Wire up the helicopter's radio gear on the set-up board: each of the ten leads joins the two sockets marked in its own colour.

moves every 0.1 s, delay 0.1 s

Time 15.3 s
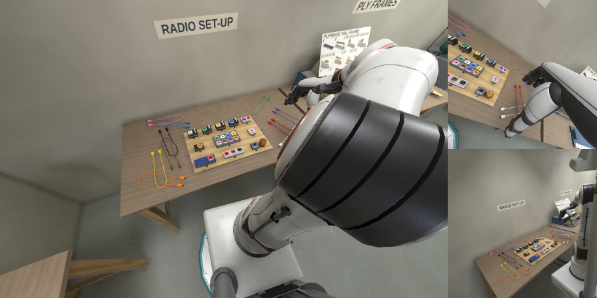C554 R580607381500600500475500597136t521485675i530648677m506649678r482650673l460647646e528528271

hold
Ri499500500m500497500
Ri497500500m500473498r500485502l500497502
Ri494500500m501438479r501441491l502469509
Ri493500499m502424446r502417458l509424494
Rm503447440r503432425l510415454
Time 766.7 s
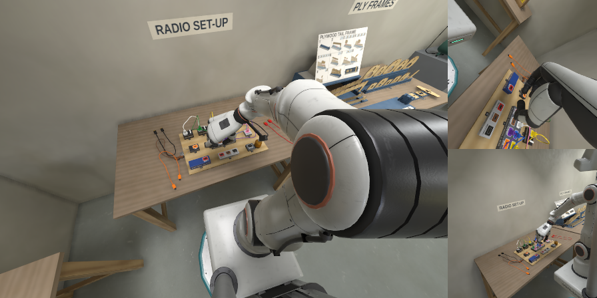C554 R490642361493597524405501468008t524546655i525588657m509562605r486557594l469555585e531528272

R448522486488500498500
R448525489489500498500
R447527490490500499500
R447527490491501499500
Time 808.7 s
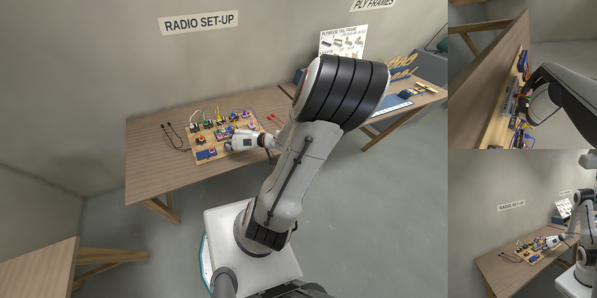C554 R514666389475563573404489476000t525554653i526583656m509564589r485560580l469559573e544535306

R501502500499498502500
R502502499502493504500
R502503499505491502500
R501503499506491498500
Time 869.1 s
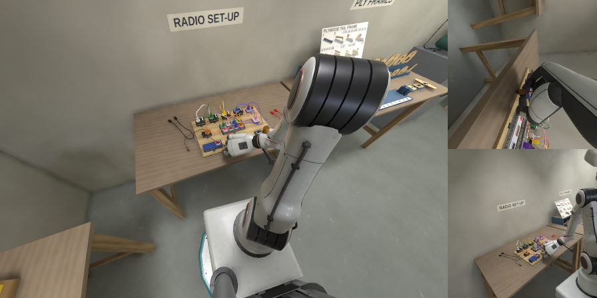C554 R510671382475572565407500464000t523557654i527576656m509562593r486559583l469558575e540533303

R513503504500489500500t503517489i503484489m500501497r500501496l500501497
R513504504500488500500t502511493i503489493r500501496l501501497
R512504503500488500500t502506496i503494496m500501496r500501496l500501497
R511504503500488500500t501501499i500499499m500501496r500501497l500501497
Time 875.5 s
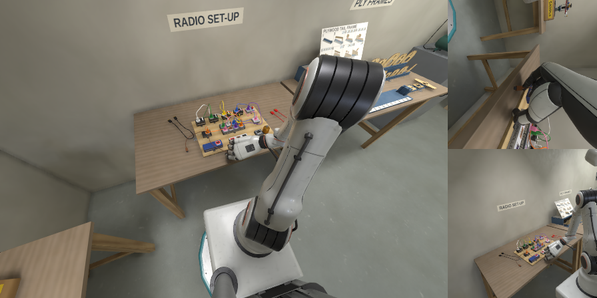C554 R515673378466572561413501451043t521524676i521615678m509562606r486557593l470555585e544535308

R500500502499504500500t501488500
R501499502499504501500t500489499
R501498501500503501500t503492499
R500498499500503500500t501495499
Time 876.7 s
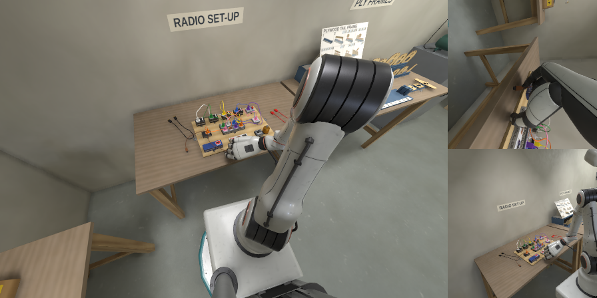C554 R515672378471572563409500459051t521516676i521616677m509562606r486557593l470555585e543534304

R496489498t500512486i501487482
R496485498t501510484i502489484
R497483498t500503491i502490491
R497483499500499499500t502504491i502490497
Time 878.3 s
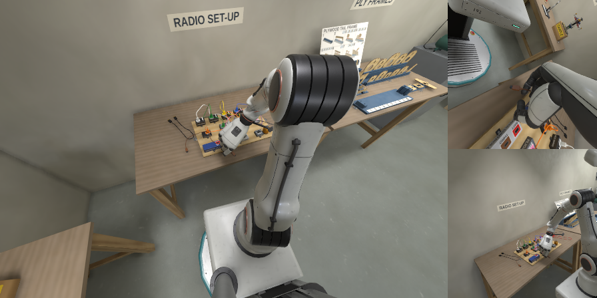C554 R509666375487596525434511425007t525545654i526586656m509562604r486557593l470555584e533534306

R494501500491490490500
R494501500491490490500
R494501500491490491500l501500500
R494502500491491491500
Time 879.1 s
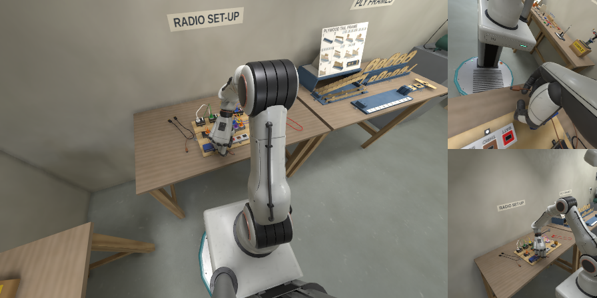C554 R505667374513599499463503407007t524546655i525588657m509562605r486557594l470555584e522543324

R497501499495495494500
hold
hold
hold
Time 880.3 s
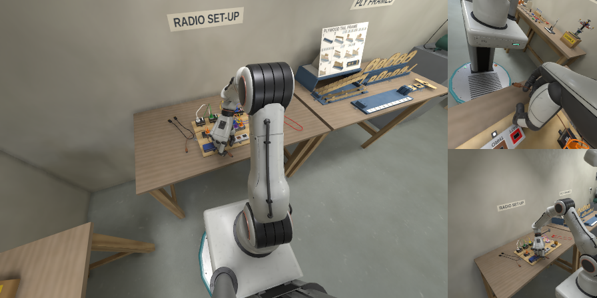C554 R506669375514599492443501418021t524536655i524597656m509562605r486557594l470555584e524546328

R505504502503517503500
R504504501503516502500
R504505501502516502500
R503507501502516503500
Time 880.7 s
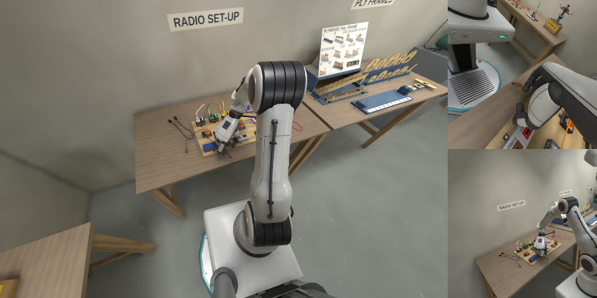C554 R508672377508599492424501435021t524537655i524597656m509562605r486557594l470555584e529545326

R503508500503516503500
R503508499503515502500
R502509499502509502500
R501510499501503501500
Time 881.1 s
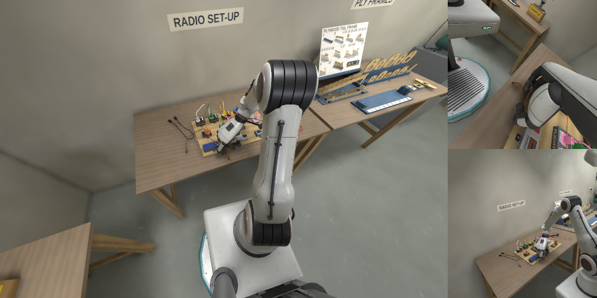C554 R508675377504600494412500452021t524536655i524597656m509562605r486557594l470555584e532543325

R500506500
hold
R500504499
hold
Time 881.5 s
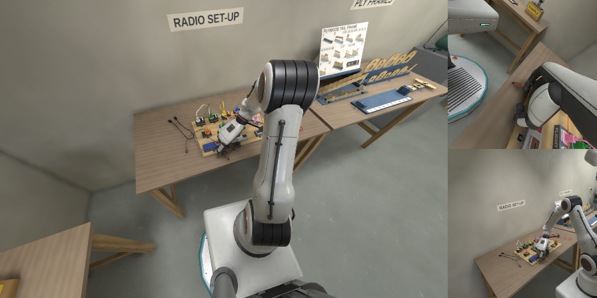C554 R508677377502600495412499452021t524536655i524597656m509562605r486557594l470555584e532543325

Rt499498500i499503501m500501500
R500500499t498492506i497509507
R499496499t495489514i497515517
R499494499t498487519i499510518
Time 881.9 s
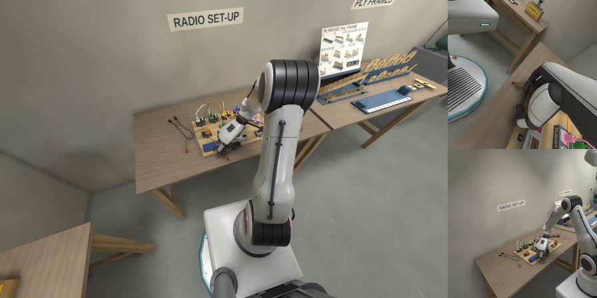C554 R508676377502600495412499453034t522529662i522606665m509562605r486557594l470555584e532543324

R500494499t501490515i500504512m500499500
R500498498t502492508i500507507
R500500498t499489503i499512504
R501499499t500490500i500510502
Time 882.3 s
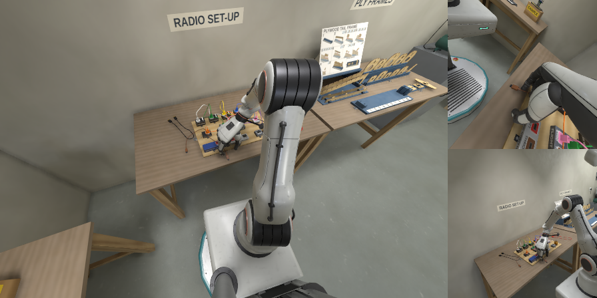C554 R508672377503600495412500453040t522524677i522609678m509562605r486557594l470555584e532542323

R501499499t499488499i500506500
R500498499t500497500i500500499
Rt500503500i500499499
Rt500515499i500493499m500500499r500500499l500500499
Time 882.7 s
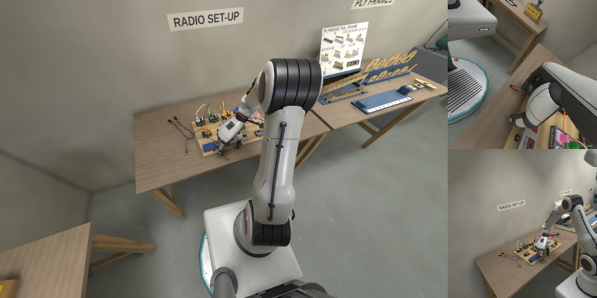C554 R508672377503600494412500453053t522514677i521615678m509561605r486557594l470555584e532542322

Rt501526497i502481498m500500496r500500496l500501497
Rt500499500i500501500m500501500r500500501l500500501
Rt499491501m500500502r500500502
Rr500500502l500500502
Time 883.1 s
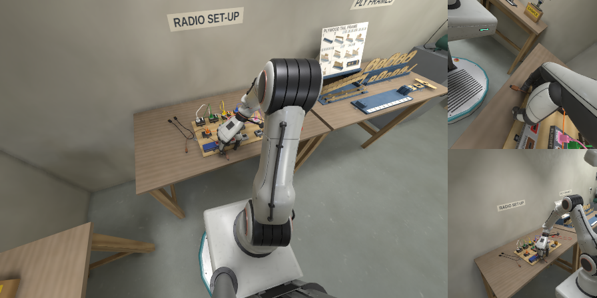C554 R508672377503600494412500453037t522527676i522608678m509562604r486557593l470556584e532542322

hold
hold
R498499495500502500500t501501499i500497498
R496499491501503500500t501506492i500492488
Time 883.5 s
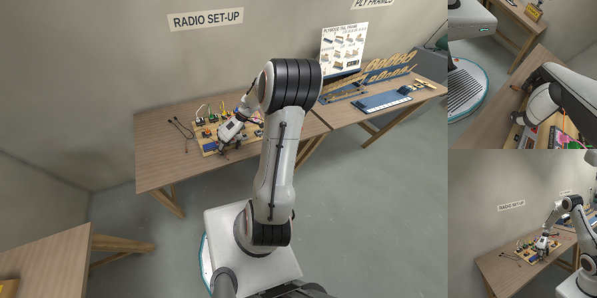C554 R508672376503600494411500454047t521519676i522614677m509562606r486557594l469556585e532541321

R496498489501503501500t501511483i501487479
R496498490501503501500t500508484i502490482
R496499490501503501500t500503491i502490491
R496499489501503501500t501505493i501490498
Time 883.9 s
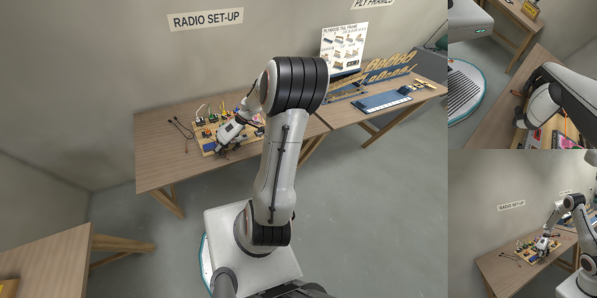C554 R505672372502600495409500458029t522530659i524598656m509562606r486557594l469556585e532539317

R496499489501504500500t502511495i501490500
R496498490501503500500i501495500
R497499494501502501500t501507499i500497500
R499499498t500502500
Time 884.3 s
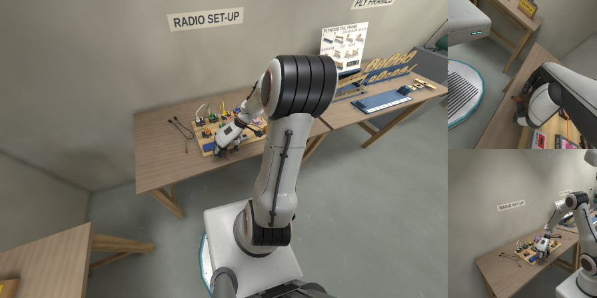C554 R504671369502600497408500462014t524541654i525590656m509561606r486557594l469556585e531537313

Rt500501500
Rt500502500i500499500
Rt500499500
Rt501503499i501495498m500500498r500500498l501500499
R500501499t500502500i500499500m500501500r499500500l501500500
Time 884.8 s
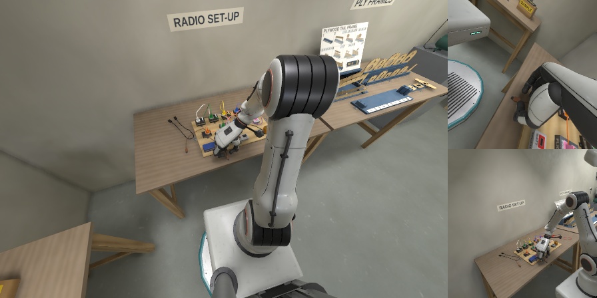C554 R504671369501600497407500462011t524542654i525588656m509561605r486557594l470556585e532537313

Rt500503499i500498499m500501500r500500499l501500499
R501502499t500501501i500502501r500500501l500500501
R501504500m500500501
R500504500
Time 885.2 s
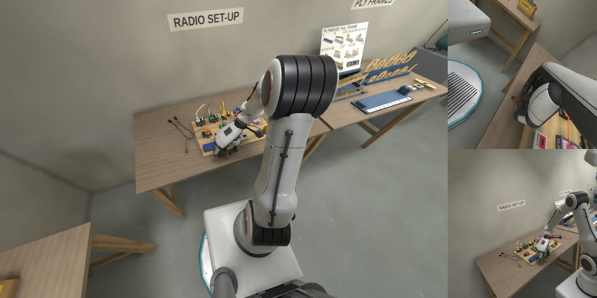C554 R504672369501600497407500462009t524545654i525588656m509562605r486557594l470556585e532537313

R500503500
R500503499
hold
R501501499
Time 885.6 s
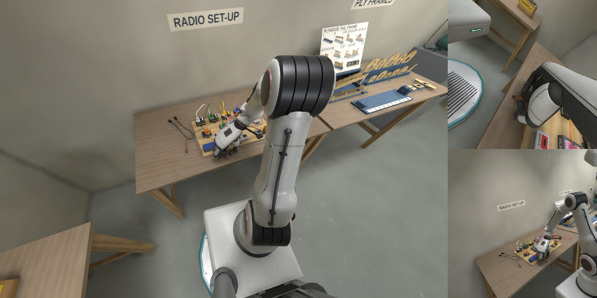C554 R504674369501600497407500462009t525545655i525589657m509562606r486557594l470556585e532538315

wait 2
R500499499
R500500499
R501503499
R502506498
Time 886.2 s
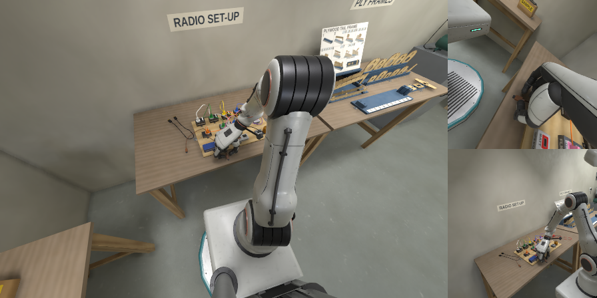C554 R504674369501600497407500462009t525545655i525589657m509562606r486557594l470556585e532538315

R501506499
R500506500
R500505500
R501503499
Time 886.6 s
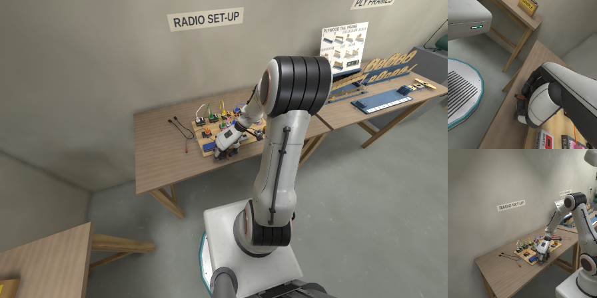C554 R504677369501600497407500462009t525545655i525589657m509562606r486557594l470556585e532539317

R501502499
hold
Ri499500500
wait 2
R501499499t500505500i500496501
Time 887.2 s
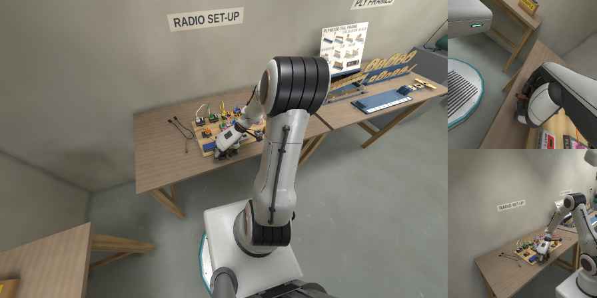C554 R504678368501600497407500462009t525545655i525588656m509562606r486557594l470556585e532539318

R501498500
Ri501495500
Rt500503500i501494500
hold
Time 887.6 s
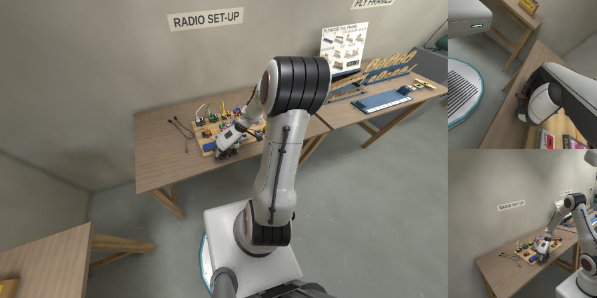C554 R504678369501600497407500462002t525550655i526583657m509562606r486557594l470556585e532539317

Rt500498499i500499499
Rt500501498i500498498m500500499r500500499l500500499
Rt501504497i501496497m500499495r500500496l501500496
Rt501506497i501495497
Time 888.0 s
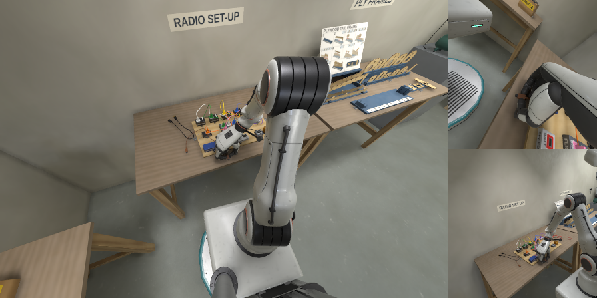C554 R504678369501600497407500462001t525550654i526582656m509562604r486557593l470556584e532539317

Rm500500495r500500496l501501496
R500498499t500506499i500495498m500500495r500500496l501501496
R500496499r500500496
R501492499m500500496r500501496l500501497
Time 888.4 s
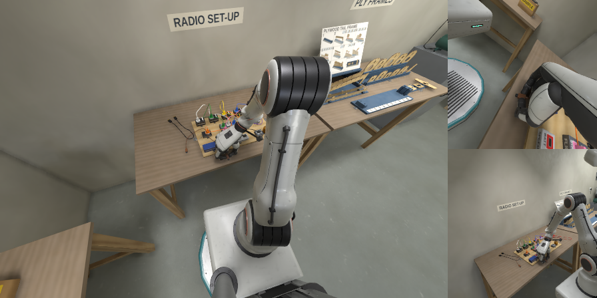C554 R504677369501600497407500462000t524551654i526581656m509561597r486557587l470557578e532539317

R501488499i501494498m500500496r500501496l500501497
R500485499
R500485500i501493497m500500496r500501496l500501497
R500491500
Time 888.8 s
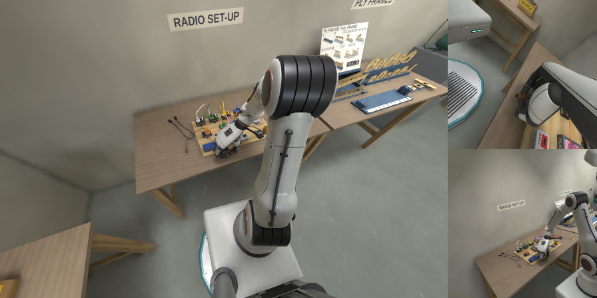C554 R504672368501600497407500462000t524551654i526581657m509561593r486558583l470558575e532537313

Rm500501497r499501497l500501497
R501500499m500502498r499502498
R501499499
R500497499
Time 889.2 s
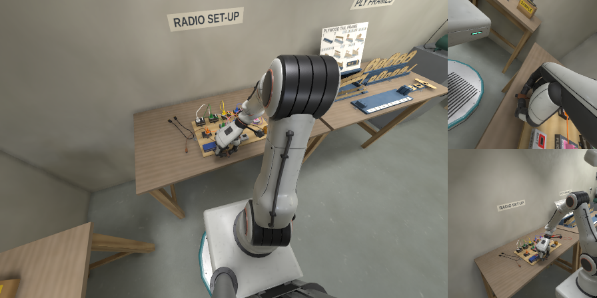C554 R504671369501600497407500462000t524551654i526581656m509563589r486560580l469559572e532537313

R500486500m500501500r500502499
R502473502499500500500
R507461509498500499500
R513457516496501498500
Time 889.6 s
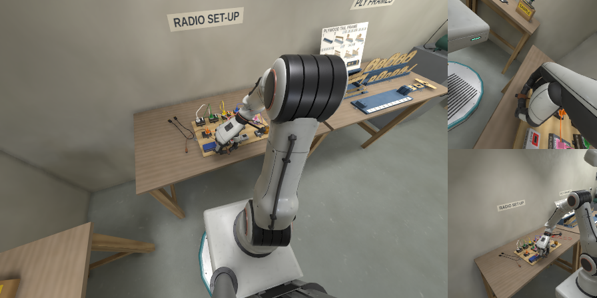C554 R505663369501600496407500462000t524551654i526581656m509564589r486561579l469559572e532535309

R518468524494501498500
R522486529492501497500
R522502531492502497500
R521512529493502497500
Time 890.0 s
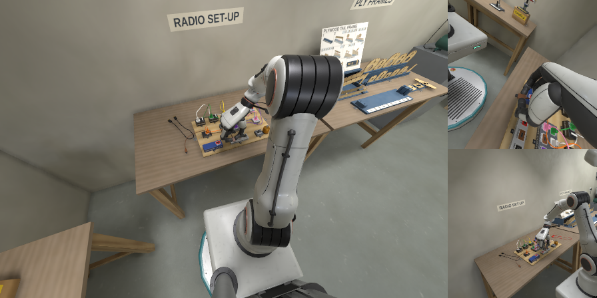C554 R514652382505599486407500464000t524551654i526581656m509564589r486561579l469559572e534539317

R516525522495501498500
R511533515497501498500
R507531508
R503524503500500499500
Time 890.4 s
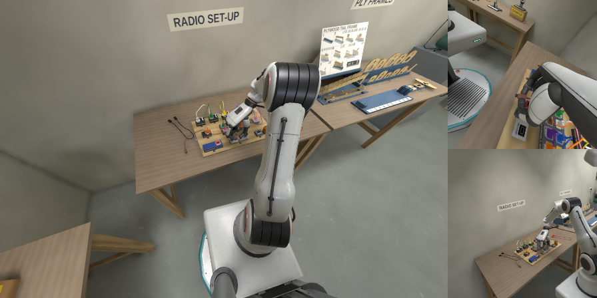C554 R519664389507598479406499466000t524551654i526581656m509564589r486561579l469559572e537548330

R501513499
hold
R499499499
hold
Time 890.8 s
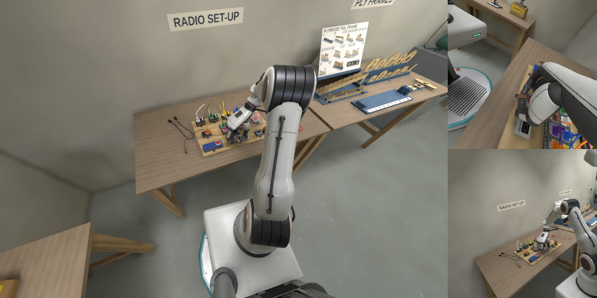C554 R520668389507598480406500466000t524551654i526581656m509564589r486561579l469559572e537550332

R500500499
R500505500
R500510500
R500510500
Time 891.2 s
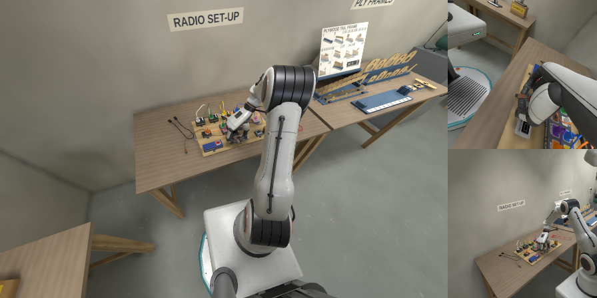C554 R520670389507598480406500466000t524551654i526581656m509564589r486561579l469559572e537551333

R500508499
R500506499
R499505500
R499503501t502505498i501494497
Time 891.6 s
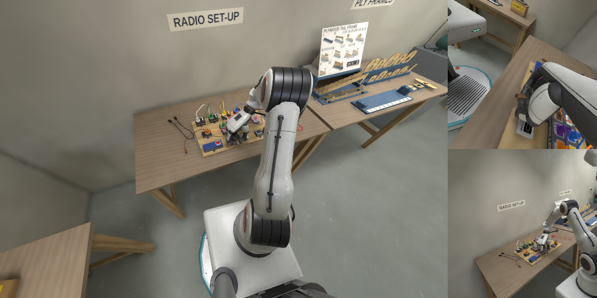C554 R519673389507598480406500465000t524551654i526581656m509564589r486561579l469559572e537552335

R499503502t501505498
R500504501
R500504500
R500505500
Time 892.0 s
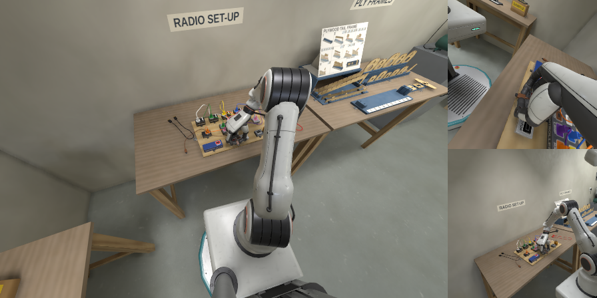C554 R519674390508598480406500465000t526551654i526581656m509564589r486561579l469559572e537552335

R500505499
hold
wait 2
R500503500t499503499i501496498
R500502500498500500500t499501500i500499500
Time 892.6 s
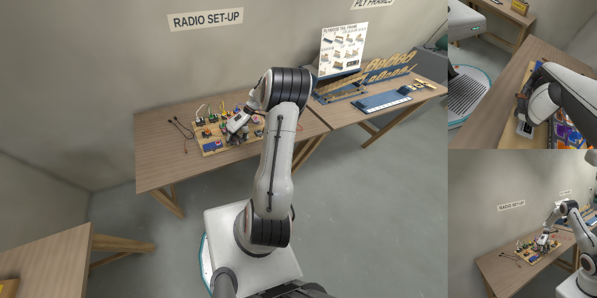C554 R519674390508598481406500465000t526551654i526581656m509564589r486561579l469559572e537552335

R499503501492500498500t500499500i500501500
R499503502487500496500i500501500
R499504501490500497500t500499500
hold
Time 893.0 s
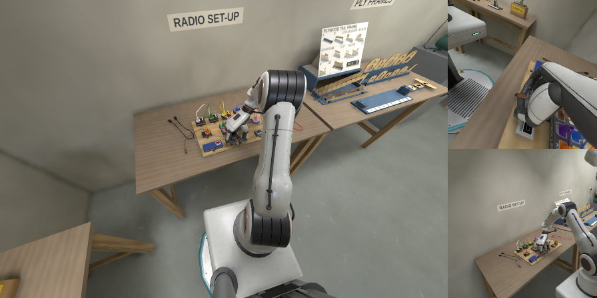C554 R519674390511595471406500465002t527550654i526582656m509564589r486561579l469559572e536556339

hold
R500502500t498497501i499503500
R500499500t498495501i499504500
Ri499504500
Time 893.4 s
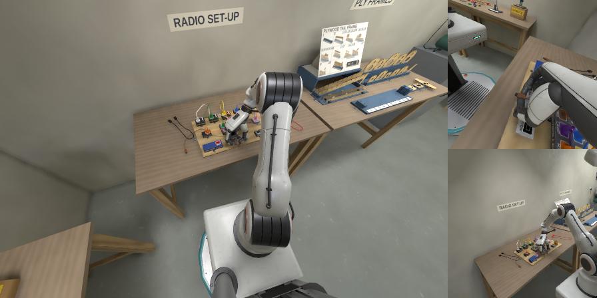C554 R519674389512594468406500465003t527549654i526583656m509564589r486561579l469559572e536557341

Rt498495500
Rt498497500i499503500
Ri499503501
hold
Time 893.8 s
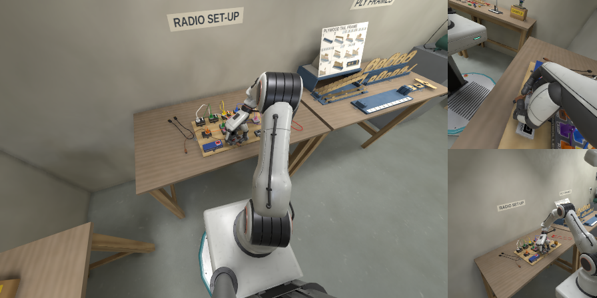C554 R519673389512594468406500465008t526545653i525585655m509564589r486561579l469559572e536557341

R499500500
R500500500501501501500
R502499498513502505500t498499501
R505499496525504508500t498500501
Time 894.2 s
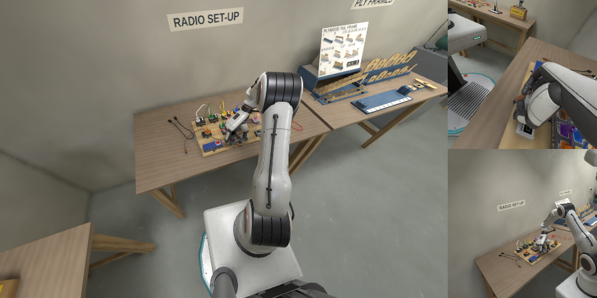C554 R519673389511594469406499465009t526545654i525586656m509564589r486561579l469559572e536557340

R507499494530505509500t499500501i499501501
R506499495521503507500t501502500i500499501
R503499497t501502500i500499500m500498507r500498506l501498505
Rm500499508r500498505l500498504
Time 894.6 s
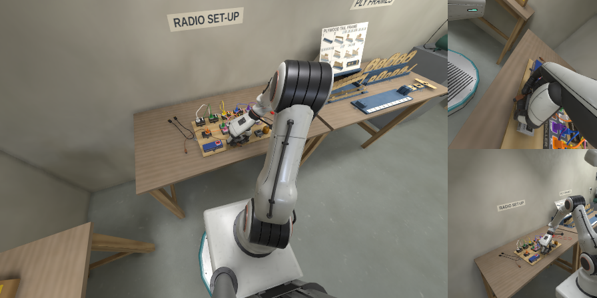C554 R521674390499600504404500471009t525545654i525587657m509564589r486561579l469559572e539543324

Rm500499508
Rm500500503r500499503l500499502
Rm500499502l501500502
Rt499501500i500498500m499500507r500498509l501499508
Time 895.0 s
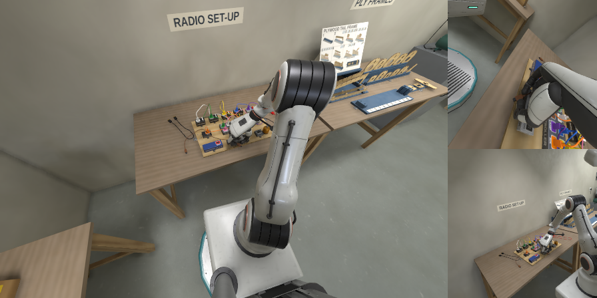C554 R521674390498600505404500470007t525547654i525587657m509562598r486559584l469557576e539543323

Rt499504500i501495500
hold
Rt500504500i501494500m500500502
Rt500503500i500495500
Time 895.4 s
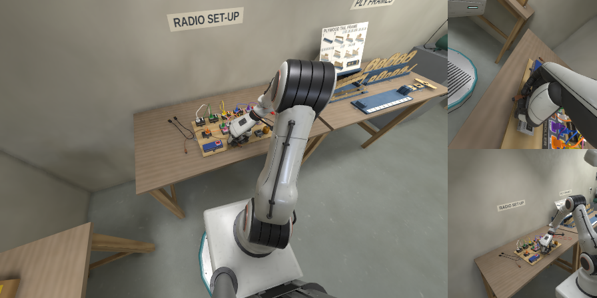C554 R521674390498600504404500470002t525550655i526583657m508562605r486557593l469556584e539543324

Rt500503500i500498500
Rt500500499i500499498
Rt500501498i500497497m500500496r500501497l501500497
Rr500500496l501501496
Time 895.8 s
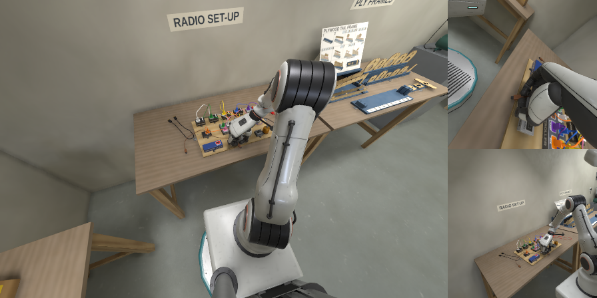C554 R521674390498600504404500470000t524552655i526581657m509562605r486557593l469556584e539543324

Rt500503499i500497499m500500495r500500496
Ri500498500m500500495r500500496l501501496
Rt500501500r500500496l500501497
Rt500501500i500499500m500500496r500501496l500501497
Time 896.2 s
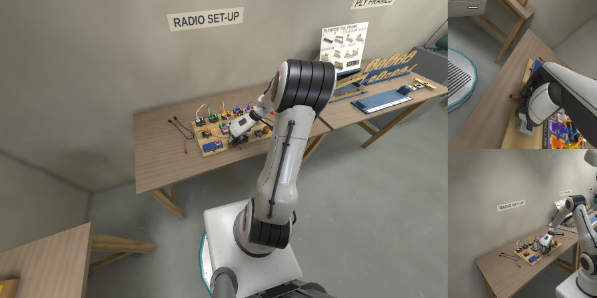C554 R521674390498600504404500470000t524553653i526578655m509562599r486557588l470557580e539543324

Ri500498500m500501497
R501500498r499502498
R502500496t500502500
R502500494
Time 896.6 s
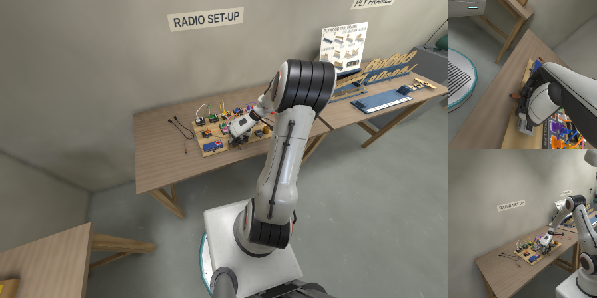C554 R521674389498600504404500470000t524553654i526577656m509563595r486558585l470558577e539543323

R502501494i500498499
Rt500502499
Ri500497499
R500499499
